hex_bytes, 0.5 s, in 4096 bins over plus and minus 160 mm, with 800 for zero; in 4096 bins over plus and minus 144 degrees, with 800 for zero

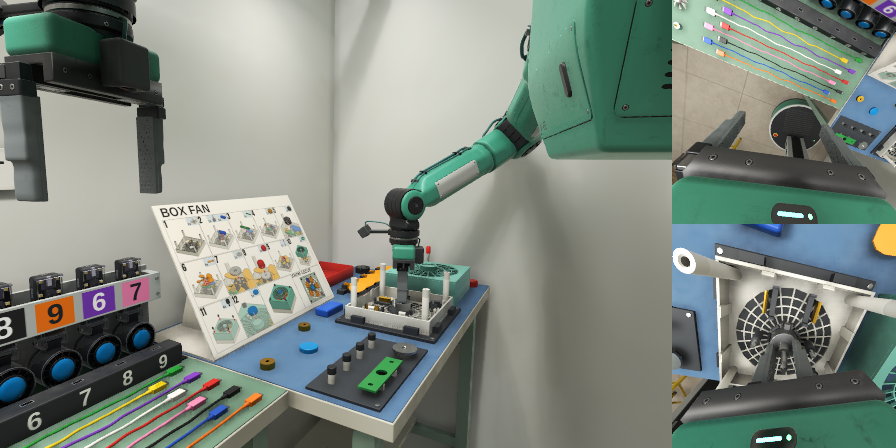R 154 283 915, 0 100 -1, 13 1 99, 25. L -204 14 359, 0 100 0, 30 0 96, 110. Base. Camera 336, 0 13 99, 100 -1 0

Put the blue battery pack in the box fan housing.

80B7FB5368017FF7F9C63800800800800800800000800800800
